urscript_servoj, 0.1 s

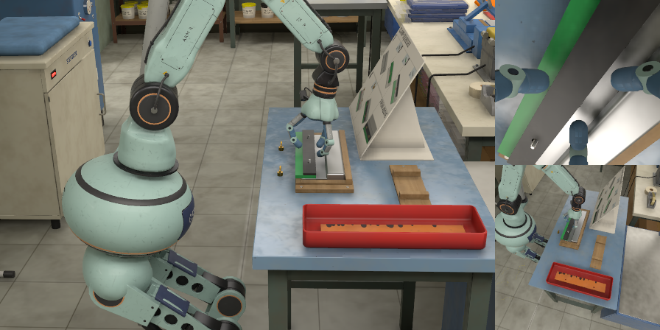R joints -10 13 115 0 52 10, 352 71 38, -19 0 -98, 98 0 -19, 57, tips 0 -34 135, 32 20 137, -32 20 136. Torso joints 149. Base. Camera 305 -1723 758, -6 92 -39, 100 6 -2
servoj([-0.1737, 0.2226, 2.0084, -0.0055, 0.9017, 0.1804])
rq_move(153)
set_thumb([0.000, -0.034, 0.135])
set_index([0.032, 0.020, 0.137])
set_middle([-0.032, 0.020, 0.136])
set_torso([0.149])
set_base([0.000, 0.000, 0.0000])

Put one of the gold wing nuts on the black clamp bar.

servoj([-0.2027, 0.1722, 2.0302, -0.0137, 0.9131, 0.2147])
rq_move(158)
set_index([0.030, 0.018, 0.136])
set_middle([-0.031, 0.019, 0.136])
set_base([0.000, 0.000, 0.0002])
